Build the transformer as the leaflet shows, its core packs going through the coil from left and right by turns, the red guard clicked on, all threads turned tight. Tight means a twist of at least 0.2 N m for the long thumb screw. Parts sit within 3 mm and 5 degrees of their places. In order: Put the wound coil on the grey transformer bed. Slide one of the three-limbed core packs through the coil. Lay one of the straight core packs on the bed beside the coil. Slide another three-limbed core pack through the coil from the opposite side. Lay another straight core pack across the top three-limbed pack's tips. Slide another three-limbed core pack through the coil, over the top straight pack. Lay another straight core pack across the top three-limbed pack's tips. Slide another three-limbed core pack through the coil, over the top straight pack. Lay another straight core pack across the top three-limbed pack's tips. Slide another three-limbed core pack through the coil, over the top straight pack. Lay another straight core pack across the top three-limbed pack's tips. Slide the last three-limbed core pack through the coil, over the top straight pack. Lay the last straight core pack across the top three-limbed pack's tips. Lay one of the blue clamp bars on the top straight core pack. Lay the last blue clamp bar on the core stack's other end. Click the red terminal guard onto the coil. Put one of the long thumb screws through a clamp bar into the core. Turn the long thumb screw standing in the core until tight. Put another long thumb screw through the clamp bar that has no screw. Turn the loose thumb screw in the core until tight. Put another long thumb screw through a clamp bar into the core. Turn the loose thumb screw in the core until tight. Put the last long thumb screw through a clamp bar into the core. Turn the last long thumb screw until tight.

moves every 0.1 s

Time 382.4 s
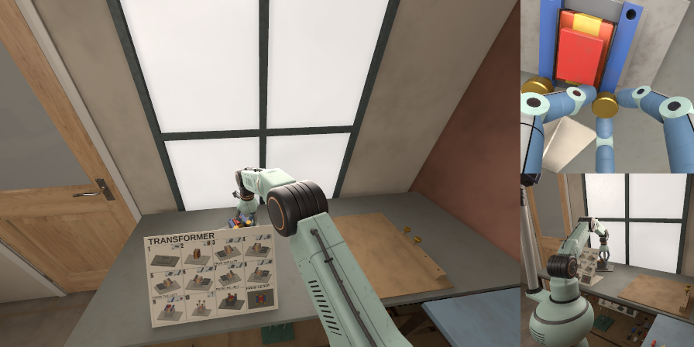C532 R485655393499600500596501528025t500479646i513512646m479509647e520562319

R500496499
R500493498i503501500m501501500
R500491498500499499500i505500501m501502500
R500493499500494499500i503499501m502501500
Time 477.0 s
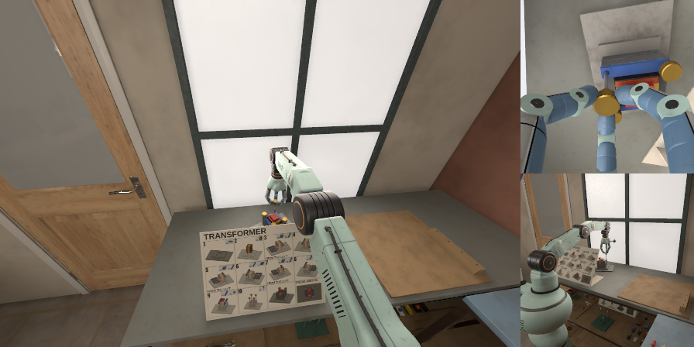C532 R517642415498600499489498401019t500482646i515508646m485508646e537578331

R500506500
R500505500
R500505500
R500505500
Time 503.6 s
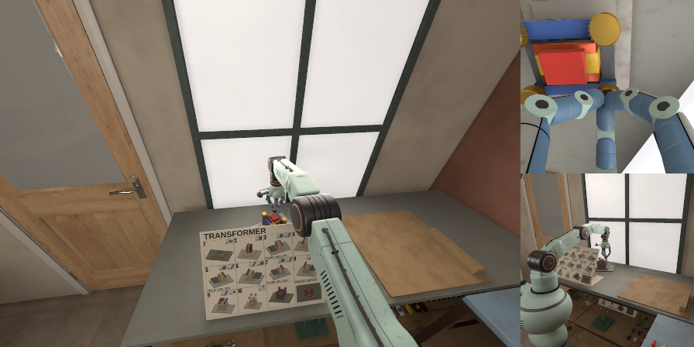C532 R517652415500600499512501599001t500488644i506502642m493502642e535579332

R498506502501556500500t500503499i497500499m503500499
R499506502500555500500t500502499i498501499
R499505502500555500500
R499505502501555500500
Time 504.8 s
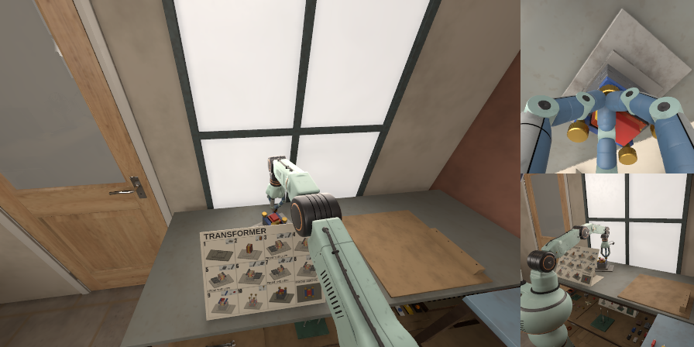C532 R517652415500600500561500421000t500490643i506503642m494503642e536578331

Rt500498501i502502501m499502501
R501505500500503499500t500497501i503503502m497502502
Rt500499501i500501501m500501501
R501505500t500501500i498500500m502500500
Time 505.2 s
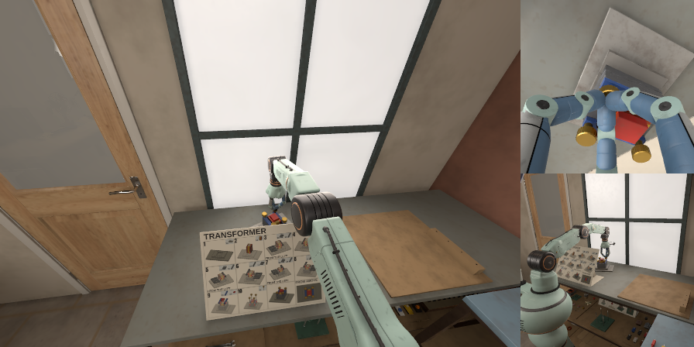C532 R517652415500600501546501411001t500489643i507503642m493503642e536578331

hold
R501502500t500499501i501501501m499501501
R501498500499497500500t500493502i507505503m493505503
R501498500499478500500t500490503i511507504m489508504
R500498500500457500500t500491502i510507503m490507503
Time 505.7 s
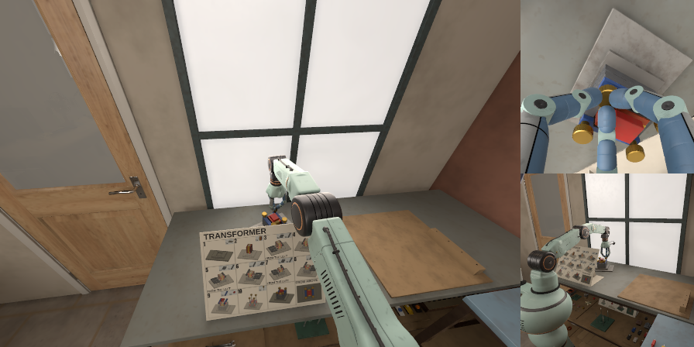C532 R517652415500600500551500414008t500486645i510505644m490505644e536578331

R500499500500448500500i508505502m492505502
R500500500500446501500i504502501
R500501500499446501500m498501501
R500500500499446500500
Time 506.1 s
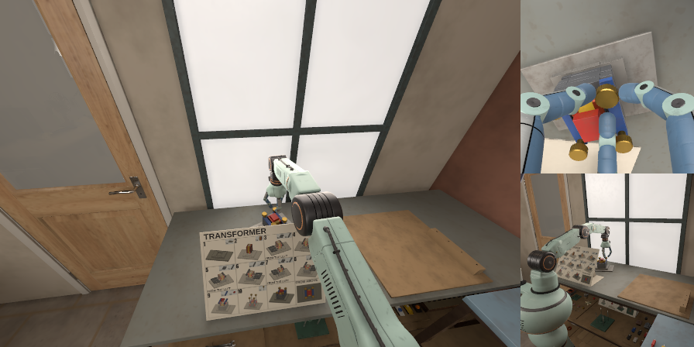C532 R517651415500600500599500486027t500479646i519511646m481511646e536578331

R500500500500447500500
R500500500500446501500
R500500500499447500500
R500501500499446500500
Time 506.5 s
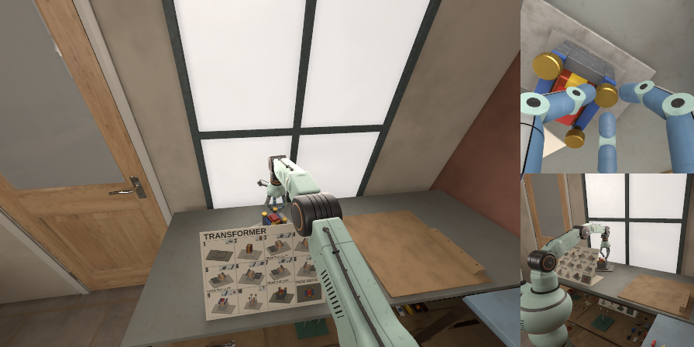C532 R517651415500600500578500562027t500479646i519511646m481511647e536579331

R500500500500446501500
R500500500500447501500
R500500500500447500500
R500501500500447500500
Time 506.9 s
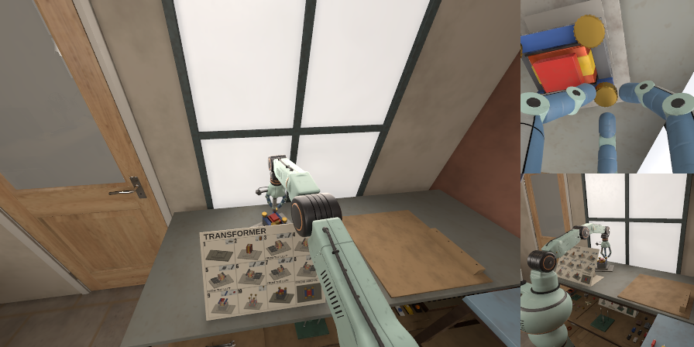C532 R517651415500600500507500600027t500479646i519511646m481511647e536579331

R500500500500446500500
R500500499499446500500
R500500499499447500500
R500501500500447500500
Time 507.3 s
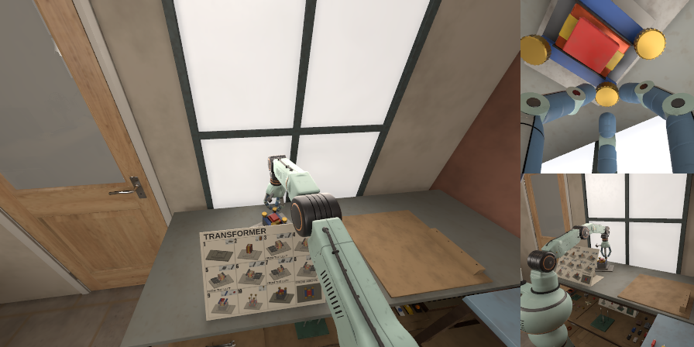C532 R517651415500600500432500573027t500479646i519511646m481511647e536579331

R500500500500446500500
R500500500499445500500
R500500500499447500500
R500500500500447500500m501499500
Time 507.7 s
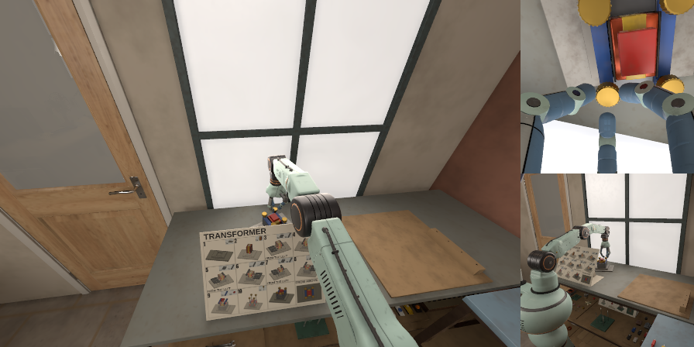C532 R517651415500600500400500500027t500479646i519511646m481511647e536579331

R500500500500446501500t500504499i495497498m506497498
R500500500500447500500t500502500i498499500m503498500
R500500500500446500500t500504499i494497498m506497498
R499500500500446500500t500499501i501501501m499500501
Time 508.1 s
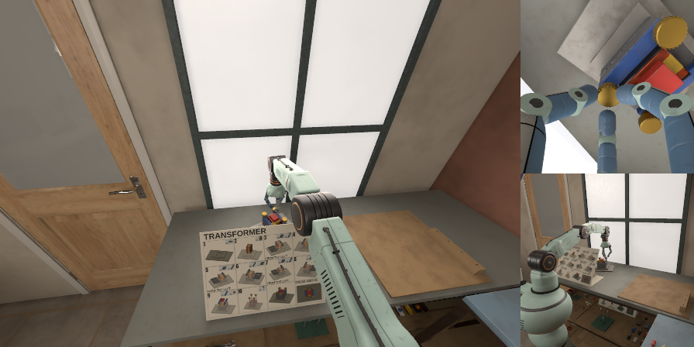C532 R517651415500600500432501427020t500481646i516509646m485509646e536578331

R500501500499446500500t500500501i501500501
R500501500499450500500t500499501i502501501
R500504500500469500500
R500506500500489501500t500503500i497499500m503499500
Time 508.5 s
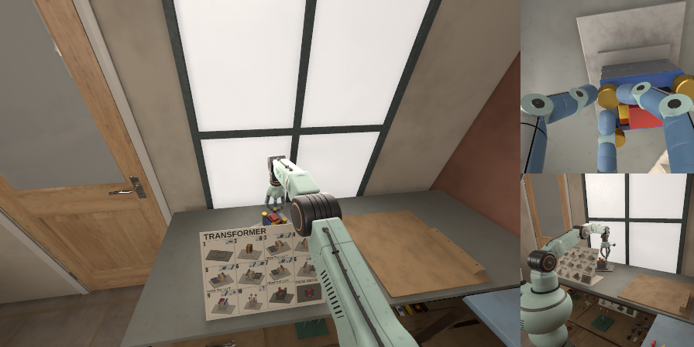C532 R517652415500600500490500400022t500481647i516509646m484509647e536578331

R500506500t500504498i496498498m505497498
R500504500500504500500t500506497i493496497m508496496
R500504500500523499500
R500504501501544499500
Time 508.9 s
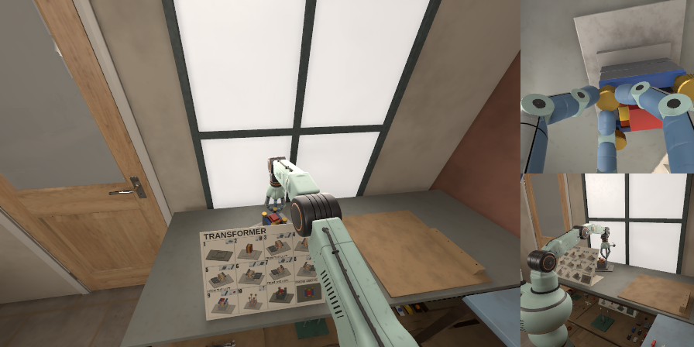C532 R517653415500600500480500402019t500483646i516508646m485509646e536579331

R500503501501553500500
R500503501500555500500i492498498
R500503501500555500500t500504499m505496498
R500503501500555500500
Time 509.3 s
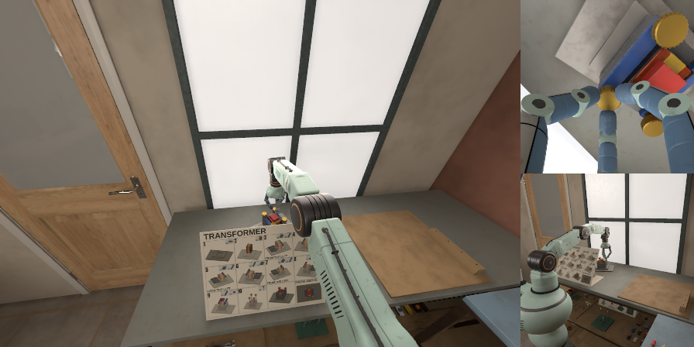C532 R517653415500600500416500446019t500483646i517508646m486509646e535579331

R500504500500555500500
R500504501500556500500i491500497
R499504501500555499500
R499504501500555499500
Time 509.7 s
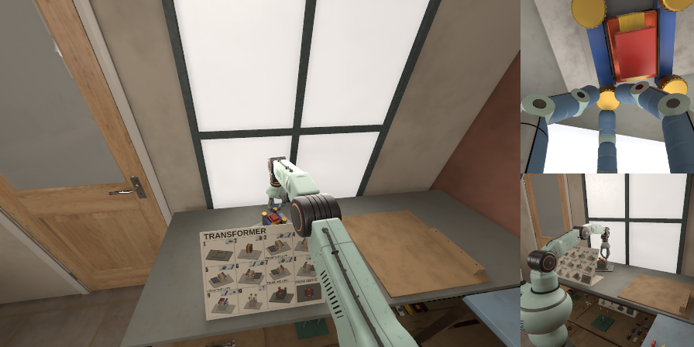C532 R517653415500600500403500525019t500483646i516507646m485508646e535580331

R499504501501556500500
R500504501501555500500
R500503501500554500500
R499503501500555500500
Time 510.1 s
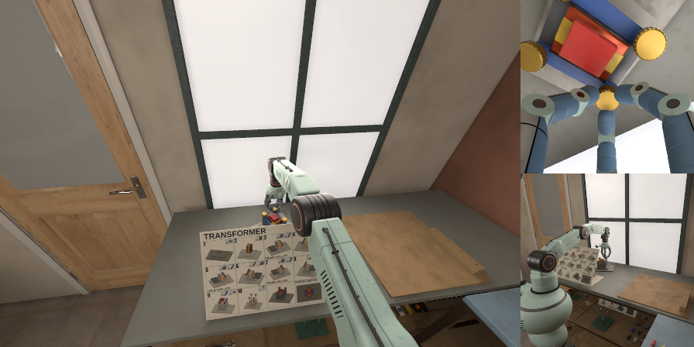C532 R517653415500600500453500588019t500482647i516508646m485508646e536579331

R499504501500555500500
R500504501500555500500
R500503501500556500500
R500503502500556499500
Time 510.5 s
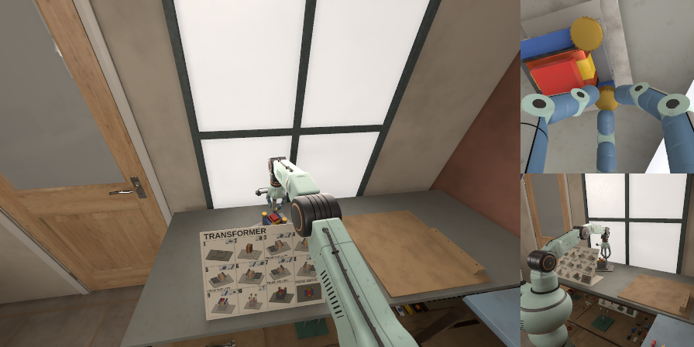C532 R517653415500600500522501598019t500482647i515508646m484508646e536579331

R500504502500555499500t500505498i494500498m507497497
R500504501501554500500
R500503501501555500500
R500503501500556500500
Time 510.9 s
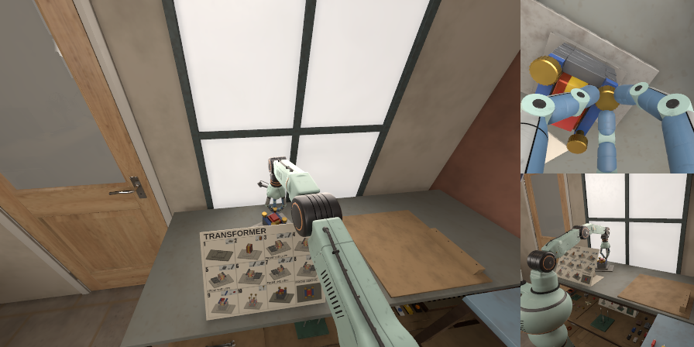C532 R517653415499600500591500541018t500483646i515507645m485509646e536578331

R500503502500556499500
R500503501500554499500i493502498m506494497
R500504501501554500500t500505498i495502499m505492497
R500504501501556500500m503489497
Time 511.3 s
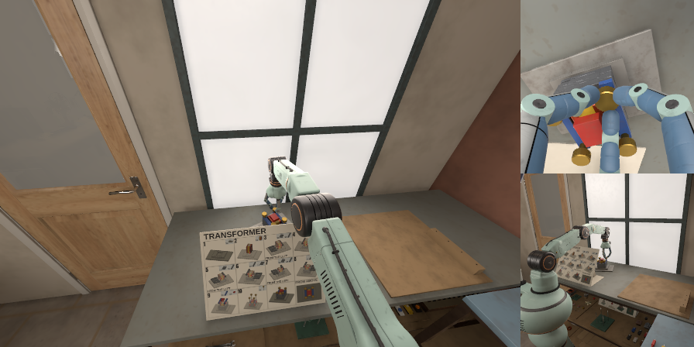C532 R517653415500600500596500471018t500483646i514507645m487512646e536578331

R500504500500556500500
R499504500500552500500
R499504501500532500500
R499504501500512500500
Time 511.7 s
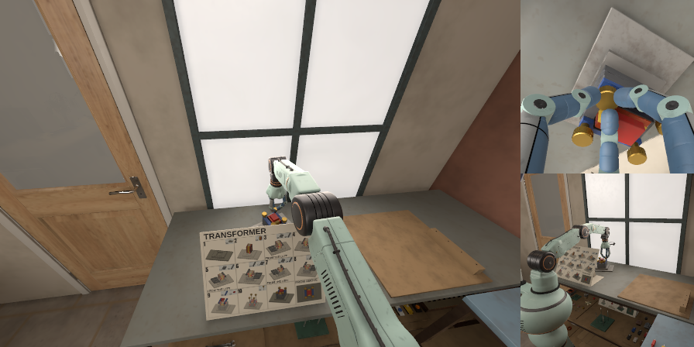C532 R517653415500600501547501412016t500484646i513509645m487510646e536578331

hold
hold
R500499501i498500499m503495498
R500494501499497500500t500501500i499500500m501498500
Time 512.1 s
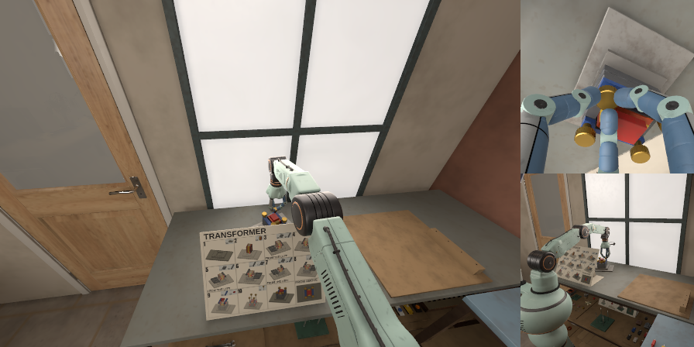C532 R517652415500600501545501411014t500485645i512510645m487508645e536577331

R500495501500479500500t500498500i502500500m499503500
R500498500500460500500t500493501i506502501m495505501
R500500500500451500500t500492501i506502501m493504501
R500501500500449500500i506502501
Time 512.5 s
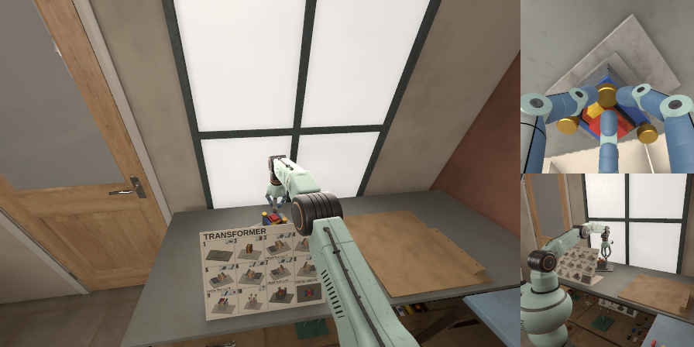C532 R517651415500600500577500437020t500482646i515510645m485511646e536577331

R500500500500449500500i504501501
R500500500499450500500m498500501
R500500500499449500500t500499500
R500500500500448501500
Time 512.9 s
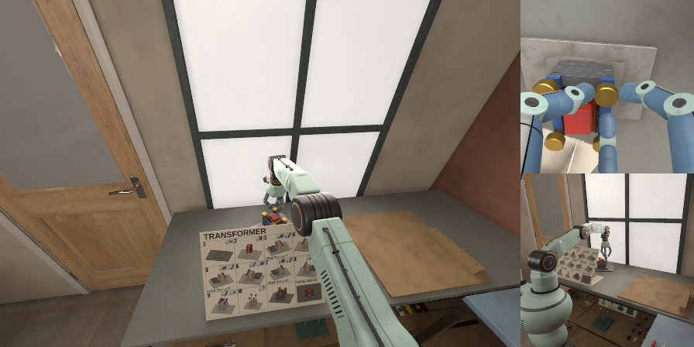C532 R517651415500600500598500520029t500477646i519511646m480512647e536578331

R500500500500449501500
R500501500499452500500
R500506500499471500500
R500511500500490500500
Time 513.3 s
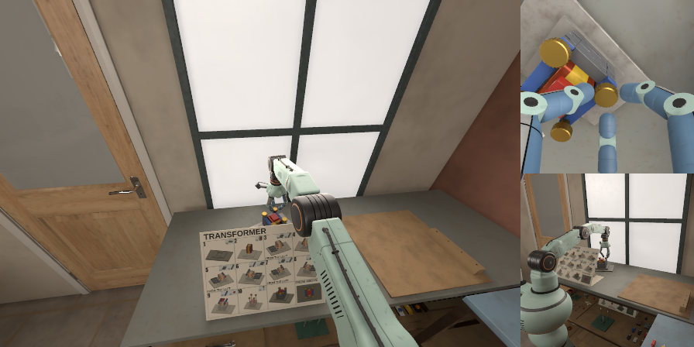C532 R517652415500600499567501575030t500477646i519511646m480512647e536579331

R500510500
R500506500
R500503500
Rt500504500i497498500m505497499
